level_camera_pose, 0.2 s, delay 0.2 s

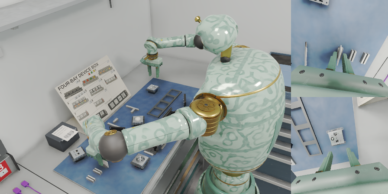R -7 787 1399, 0 100 1, -85 0 53, 44. L -261 863 774, 0 100 0, -52 0 -85, 18. Base. Camera 904, -4 56 83, 100 8 0
R498697600500600501415500553044 L435716444500600500448500415018 B500500500

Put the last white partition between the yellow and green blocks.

L435716443500600500448500415000
